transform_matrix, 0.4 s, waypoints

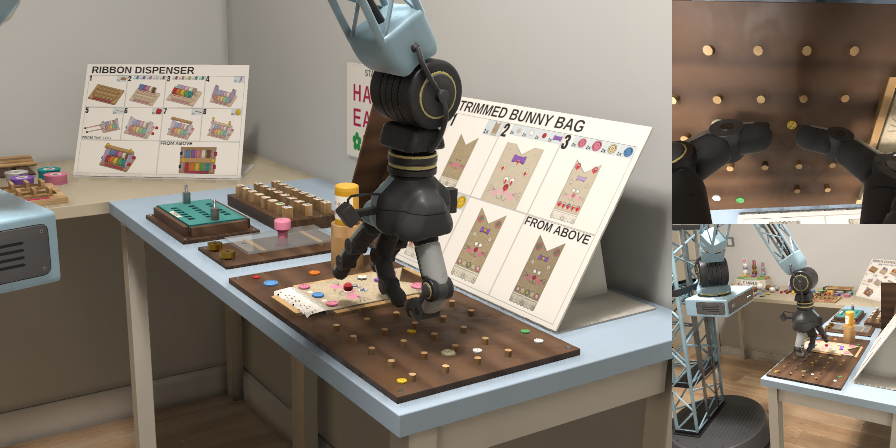R 555 -280 41, 2 5 -100, 25 97 5, 18, tips 0 -22 158, 30 124 157, 0 20 160, -30 125 157. Base. Camera -203 -1001 426, 64 72 -26, 75 -66 0
matrix: -0.968 0.250 0.021 0.555 0.251 0.967 0.048 -0.280 -0.008 0.051 -0.999 0.041; gripper: 0.018; thumb: 0.000 -0.022 0.158; index: 0.030 0.124 0.157; middle: 0.000 0.020 0.160; ring: -0.030 0.125 0.157
base: 0.000 0.000 0.000

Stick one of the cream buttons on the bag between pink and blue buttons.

matrix: -0.959 0.284 0.017 0.555 0.284 0.958 0.028 -0.351 -0.008 0.032 -0.999 0.022; ring: -0.030 0.124 0.157
